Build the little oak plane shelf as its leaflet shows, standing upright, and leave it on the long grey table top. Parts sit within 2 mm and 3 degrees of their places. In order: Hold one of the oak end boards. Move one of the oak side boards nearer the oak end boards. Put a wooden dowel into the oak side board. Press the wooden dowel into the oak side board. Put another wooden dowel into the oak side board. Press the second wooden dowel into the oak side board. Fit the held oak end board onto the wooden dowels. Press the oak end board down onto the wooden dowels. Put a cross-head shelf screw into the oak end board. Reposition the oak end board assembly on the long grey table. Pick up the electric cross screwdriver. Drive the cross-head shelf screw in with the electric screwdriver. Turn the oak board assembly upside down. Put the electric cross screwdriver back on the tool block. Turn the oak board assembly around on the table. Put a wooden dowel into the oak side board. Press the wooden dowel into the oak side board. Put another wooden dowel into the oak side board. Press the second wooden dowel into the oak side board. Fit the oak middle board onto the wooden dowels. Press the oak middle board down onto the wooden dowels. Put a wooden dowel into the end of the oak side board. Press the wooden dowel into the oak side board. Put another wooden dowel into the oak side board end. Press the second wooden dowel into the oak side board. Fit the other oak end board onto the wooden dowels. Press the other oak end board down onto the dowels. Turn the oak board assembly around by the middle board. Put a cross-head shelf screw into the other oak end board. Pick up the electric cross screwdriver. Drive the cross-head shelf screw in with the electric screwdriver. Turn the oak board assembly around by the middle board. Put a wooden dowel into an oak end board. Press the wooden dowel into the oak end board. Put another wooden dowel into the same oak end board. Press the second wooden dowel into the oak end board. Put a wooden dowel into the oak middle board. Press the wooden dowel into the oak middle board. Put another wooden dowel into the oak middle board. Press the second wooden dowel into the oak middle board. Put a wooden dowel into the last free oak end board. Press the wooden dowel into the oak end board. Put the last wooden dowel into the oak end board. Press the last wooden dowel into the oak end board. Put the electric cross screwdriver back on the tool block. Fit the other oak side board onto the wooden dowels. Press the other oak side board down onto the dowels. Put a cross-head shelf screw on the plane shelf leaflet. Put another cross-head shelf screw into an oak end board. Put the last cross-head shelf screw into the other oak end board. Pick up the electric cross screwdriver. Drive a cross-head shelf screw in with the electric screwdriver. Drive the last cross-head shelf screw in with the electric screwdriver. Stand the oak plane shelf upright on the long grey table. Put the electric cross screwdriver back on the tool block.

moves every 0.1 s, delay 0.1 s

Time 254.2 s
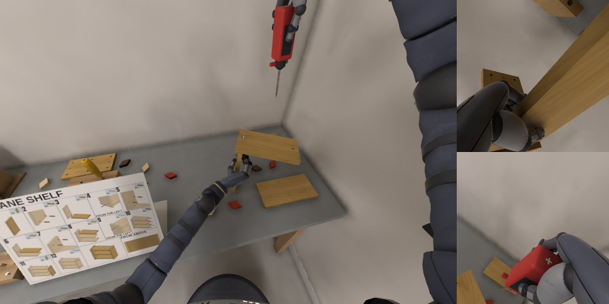C547 R535523370500600500470500595035t517525624i522575626m506575625r488567622l472571609e586528307 L511624356513473595401499514010t516467625i522442626m504441625r488440621l472442609e437634247 E500547

L496501497497501499500t502467485l500502500
L497501497497501500500r500503499l501502500
L497501496497501500500
L496501496t503466484m500506498l501503499
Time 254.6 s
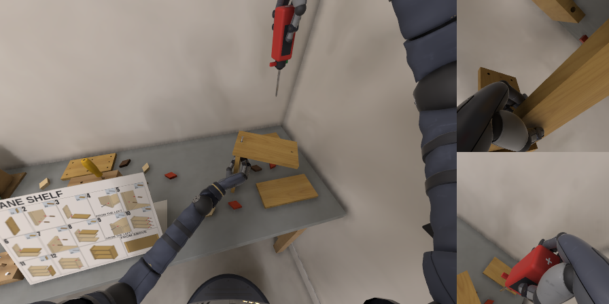C547 R535523370500600500470500595035t517525624i522575626m506575625r488567622l472571609e586528307 L510625354515476596401500515010t515467625i520442626m504441625r488440621l473442609e433633247 E500547

L497501497497500500500
Lt503464483i499518492l500503499
hold
hold
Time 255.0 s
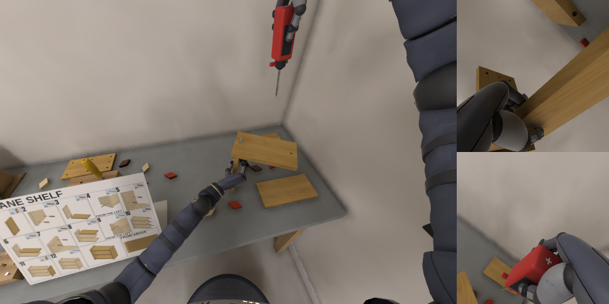C547 R535523370500600500470500595035t517525624i522575626m506575625r488567622l472571609e586528306 L509625353515479597401500515010t514467624i519442626m504441625r488440621l473442609e429632247 E500547

Rt506552470m499480492 L499500498
hold
L497499499499501498500
L495500500499501496500
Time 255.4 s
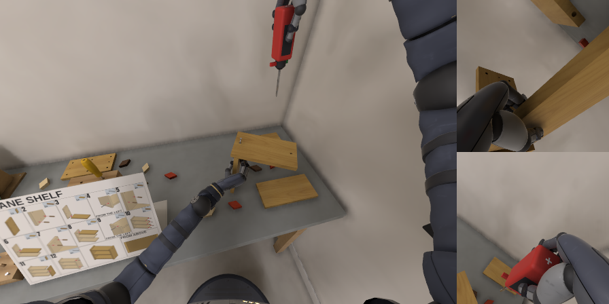C547 R535523370500600500470500595035t517525624i522575626m506575625r488567622l472571609e586528306 L509625353515479597401500515010t514466624i518442626m504440625r488440621l472442609e429632247 E500547

L494500500499500495500
L495500499499500496500
hold
L499500499t505464482i502519492m500507497
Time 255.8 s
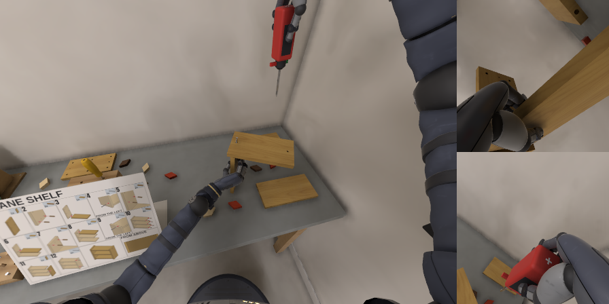C547 R535523370500600500470500595035t517525624i522575626m506575625r488567622l472571609e586528306 L507625354515479597401505516010t514466624i518442626m504440625r488440621l472442609e430633246 E500547

hold
hold
R490506494500499501500
R480515488500499502500 Lt505464483i497518493
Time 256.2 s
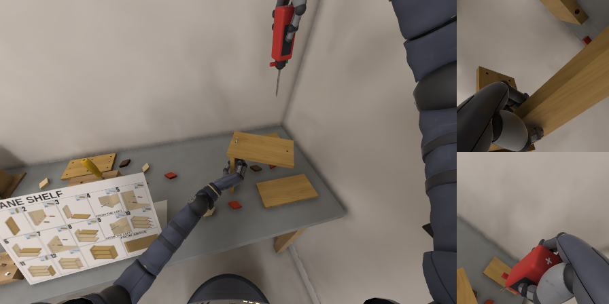C547 R535523370500600500470500595035t517525624i522575626m506575625r488567622l472571609e586528307 L507625354515479597401506516010t514466624i523442626m504441625r488440621l472442609e430633246 E500547

R472520484500499503500
R468522482500499503500e501515503
R467524481500499503500e500515503 Lt506465484
R468524481500499504500e498516504
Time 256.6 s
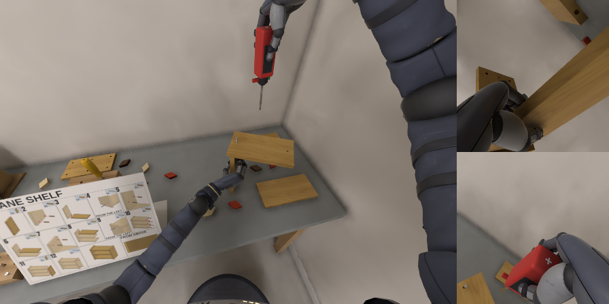C547 R522533363496600500468498595035t517525624i522575626m506575625r488567622l472571609e587534308 L507625354515479597401505516010t514466624i520442626m504440625r488440621l472442609e430633246 E500547

R468524481500499504500e496517505 Lt506467485i500517493m501506498r500502499
R470524482500498503500e494515505
R479525488500499502500e498515503
R489523494
